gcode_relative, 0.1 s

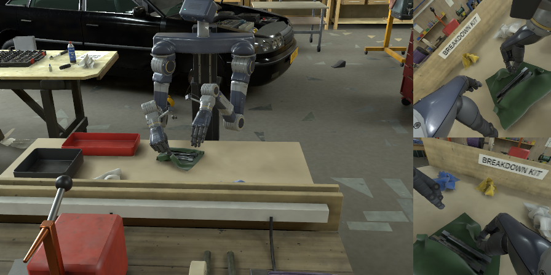R 480 -140 865, 1 43 -90, 100 -3 0, 0, tips 14 41 125, 19 52 126, 7 45 62, -10 43 56, -22 42 51. L 446 -3 925, 1 0 -100, -95 32 -1, 96, tips 15 12 123, 21 -104 125, 4 -106 125, -12 -107 122, -28 -104 102. Base. Camera 2168 138 1744, -90 -5 -43, -5 100 -1

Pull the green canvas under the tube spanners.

T1 G91 G1 X4.8 Y-0.9 Z-3.8 A-1.9 B0.0 C-0.7 S0.0
T2 G91 G1 X0.9 Y6.7 Z1.0 A0.0 B-0.1 C-2.0 S96.0
